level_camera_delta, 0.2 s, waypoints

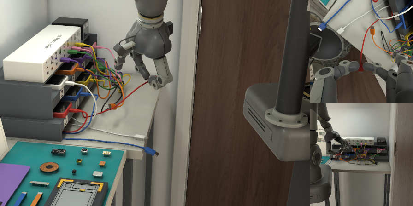R 3 435 1177, 1 94 34, -61 -27 75, 8, tips 0 -18 159, 30 97 175, 0 14 161, -30 97 175. Base. Camera 1415, 2 39 92, 100 -4 0

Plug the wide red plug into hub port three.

R484481504499458504492t500515490i500500500m500477485r500499501 B500500500
